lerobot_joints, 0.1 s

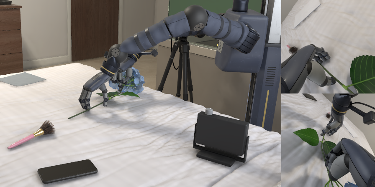R joints 85 -19 -93 50 -111 40 -154, 580 302 47, 10 17 -98, 61 77 20, 0, tips 21 44 80, 17 49 125, 6 43 74, -10 40 66, -23 39 60. L joints -63 140 24 67 112 -32 38, 666 448 21, -10 -4 -99, -93 -34 11, 55, tips 12 -10 125, 21 -79 125, 4 -81 125, -12 -80 122, -28 -79 109. Torso joints 460. Camera 475 1864 547, 1 -95 -31, -100 -3 5
{"right_j1.pos": 84.9, "right_j2.pos": -18.6, "right_j3.pos": -93.2, "right_j4.pos": 49.6, "right_j5.pos": -110.9, "right_j6.pos": 39.8, "right_j7.pos": -153.7, "right_grip.pos": 0, "right_thumb_x.pos": 21.1, "right_thumb_y.pos": 44.4, "right_thumb_z.pos": 80.3, "right_index_x.pos": 17.0, "right_index_y.pos": 48.8, "right_index_z.pos": 124.8, "right_middle_x.pos": 5.9, "right_middle_y.pos": 43.4, "right_middle_z.pos": 74.0, "right_ring_x.pos": -9.8, "right_ring_y.pos": 40.1, "right_ring_z.pos": 66.4, "right_little_x.pos": -22.5, "right_little_y.pos": 38.9, "right_little_z.pos": 59.5, "left_j1.pos": -62.9, "left_j2.pos": 140.0, "left_j3.pos": 23.8, "left_j4.pos": 67.3, "left_j5.pos": 112.1, "left_j6.pos": -32.3, "left_j7.pos": 37.7, "left_grip.pos": 58, "left_thumb_x.pos": 12.3, "left_thumb_y.pos": -9.6, "left_thumb_z.pos": 124.6, "left_index_x.pos": 21.0, "left_index_y.pos": -79.2, "left_index_z.pos": 125.3, "left_middle_x.pos": 4.1, "left_middle_y.pos": -80.8, "left_middle_z.pos": 125.4, "left_ring_x.pos": -12.1, "left_ring_y.pos": -80.0, "left_ring_z.pos": 121.8, "left_little_x.pos": -27.5, "left_little_y.pos": -78.8, "left_little_z.pos": 109.1, "t1.pos": 460.5}

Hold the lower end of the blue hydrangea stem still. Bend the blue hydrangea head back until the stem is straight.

{"right_j1.pos": 84.1, "right_j2.pos": -19.1, "right_j3.pos": -91.2, "right_j4.pos": 48.0, "right_j5.pos": -107.4, "right_j6.pos": 42.7, "right_j7.pos": -151.2, "right_grip.pos": 0, "right_thumb_x.pos": 21.9, "right_thumb_y.pos": 44.5, "right_thumb_z.pos": 80.1, "right_index_x.pos": 16.9, "right_index_y.pos": 47.7, "right_index_z.pos": 124.8, "right_middle_x.pos": 6.0, "right_middle_y.pos": 43.6, "right_middle_z.pos": 74.4, "right_ring_x.pos": -9.8, "right_ring_y.pos": 40.1, "right_ring_z.pos": 66.3, "right_little_x.pos": -22.3, "right_little_y.pos": 38.6, "right_little_z.pos": 59.4, "left_j1.pos": -62.6, "left_j2.pos": 140.7, "left_j3.pos": 22.6, "left_j4.pos": 67.8, "left_j5.pos": 111.1, "left_j6.pos": -31.6, "left_j7.pos": 39.8, "left_grip.pos": 36, "left_thumb_x.pos": 15.9, "left_thumb_y.pos": -23.2, "left_thumb_z.pos": 123.7, "left_index_x.pos": 21.0, "left_index_y.pos": -75.6, "left_index_z.pos": 125.3, "left_middle_x.pos": 4.1, "left_middle_y.pos": -78.6, "left_middle_z.pos": 125.4, "left_ring_x.pos": -12.8, "left_ring_y.pos": -76.3, "left_ring_z.pos": 121.6, "left_little_x.pos": -27.5, "left_little_y.pos": -78.2, "left_little_z.pos": 109.1, "t1.pos": 460.5}
